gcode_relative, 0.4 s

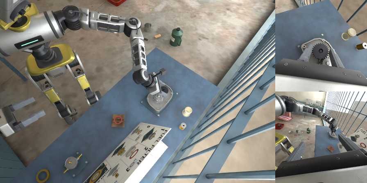R 428 -56 315, -23 94 -24, 87 31 38, 110. L 506 507 79, 23 60 -77, 93 -36 0, 54. Base. Camera 821 162 905, -40 23 -89, 48 88 1

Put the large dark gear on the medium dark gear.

T2 G91 G1 X0.4 Y0.1 Z-9.1 A0.0 B0.0 C0.0 S44.5
